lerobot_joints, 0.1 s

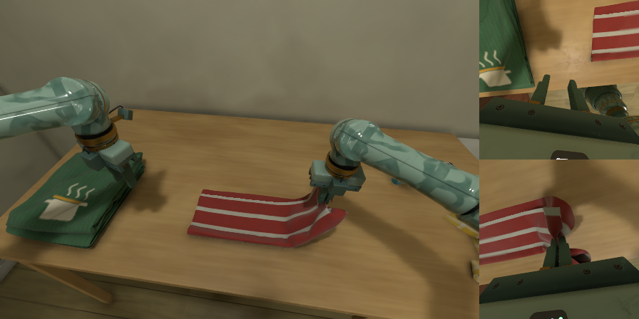R joints 68 34 -71 95 106 -116 95, 487 -168 935, 0 0 -100, -1 -100 0, 3. L joints 93 68 -92 113 120 -104 59, 421 335 1012, 0 0 -100, -33 -94 0, 36. Torso joints 369. Base. Head 8 45. Camera 136 11 1408, 70 10 -71, 14 -99 0
{"right_j1.pos": 68.0, "right_j2.pos": 33.9, "right_j3.pos": -70.8, "right_j4.pos": 94.8, "right_j5.pos": 106.1, "right_j6.pos": -115.6, "right_j7.pos": 95.3, "right_grip.pos": 3, "left_j1.pos": 93.1, "left_j2.pos": 67.8, "left_j3.pos": -92.4, "left_j4.pos": 113.4, "left_j5.pos": 119.8, "left_j6.pos": -104.1, "left_j7.pos": 58.9, "left_grip.pos": 33, "t1.pos": 369.3, "forward.pos": 0.0, "left.pos": 0.0, "turn_left.pos": 0.0, "pan.pos": 8.0, "tilt.pos": 45.1}

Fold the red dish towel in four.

{"right_j1.pos": 68.7, "right_j2.pos": 33.3, "right_j3.pos": -71.1, "right_j4.pos": 94.7, "right_j5.pos": 106.7, "right_j6.pos": -116.1, "right_j7.pos": 96.1, "right_grip.pos": 0, "left_j1.pos": 93.0, "left_j2.pos": 67.8, "left_j3.pos": -92.4, "left_j4.pos": 113.4, "left_j5.pos": 119.8, "left_j6.pos": -104.1, "left_j7.pos": 58.9, "left_grip.pos": 33, "t1.pos": 369.3, "forward.pos": 0.0, "left.pos": 0.1, "turn_left.pos": 0.0, "pan.pos": 8.0, "tilt.pos": 45.1}
